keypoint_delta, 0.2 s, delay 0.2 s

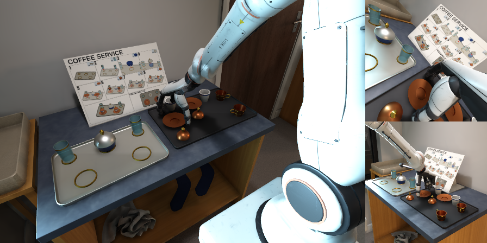R -45 503 678, 0 100 0, -81 0 58, 122, tips 21 -5 177, 34 138 178, 9 138 178, -14 57 94, -30 56 84. Base. Camera 1348, -1 62 78, 100 2 0

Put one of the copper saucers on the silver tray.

R500514499492501507509501496t500505500i500495500m500493500r500500499l500500500 B500500500
